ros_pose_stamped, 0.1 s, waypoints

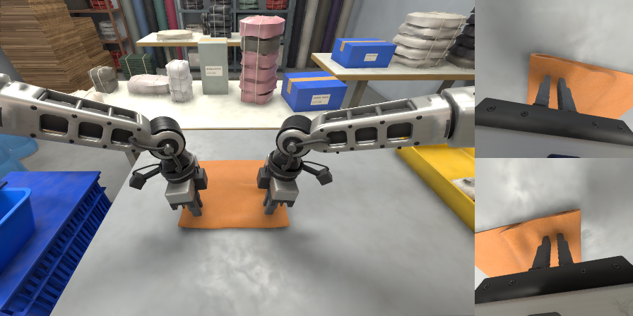R 431 -77 761, 0 14 -99, -100 -3 -1, 14. L 425 98 763, 1 -14 -99, 100 4 0, 14. Base. Head 0 40. Camera 125 0 1175, 76 0 -65, 0 -100 0
right_pose: {position: {x: 0.4312, y: -0.0768, z: 0.7612}, orientation: {x: -0.716, y: 0.695, z: 0.047, w: 0.049}}
right_gripper: {position: 0.0135}
left_pose: {position: {x: 0.4252, y: 0.0976, z: 0.7630}, orientation: {x: 0.691, y: 0.719, z: -0.048, w: 0.053}}
left_gripper: {position: 0.0141}
base: {forward: 0.0000, left: 0.0000, turn_left: 0.000}
head: {pan: 0.000, tilt: 0.702}

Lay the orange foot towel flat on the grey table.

right_pose: {position: {x: 0.4272, y: -0.0768, z: 0.7602}, orientation: {x: -0.716, y: 0.695, z: 0.047, w: 0.049}}
left_pose: {position: {x: 0.4212, y: 0.0975, z: 0.7622}, orientation: {x: 0.691, y: 0.719, z: -0.048, w: 0.053}}
base: {forward: 0.0006, left: 0.0000, turn_left: 0.000}
head: {pan: -0.006, tilt: 0.684}
